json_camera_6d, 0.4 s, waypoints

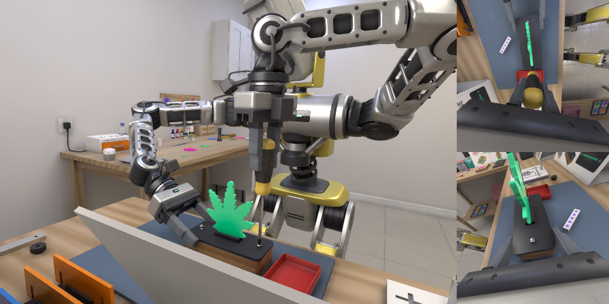R -51 170 563, 73 59 -35, -52 14 -85, 76. L 63 18 469, -3 98 19, 77 -10 63, 29. Base. Camera 314, 3 -98 -18
{"right": {"position": [-0.051, 0.170, 0.563], "rotation": [0.453, -0.795, -0.403, -0.516, 0.135, -0.846], "gripper": 0.076}, "left": {"position": [0.063, 0.018, 0.469], "rotation": [-0.634, -0.161, 0.756, 0.773, -0.099, 0.627], "gripper": 0.029}, "base": [0.000, 0.000, 0.000]}

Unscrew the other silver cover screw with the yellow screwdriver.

{"right": {"position": [-0.050, 0.170, 0.563], "rotation": [0.454, -0.794, -0.405, -0.517, 0.136, -0.845], "gripper": 0.066}, "left": {"position": [0.063, 0.014, 0.468], "rotation": [-0.539, -0.173, 0.824, 0.842, -0.080, 0.534], "gripper": 0.019}, "base": [0.000, 0.000, 0.000]}
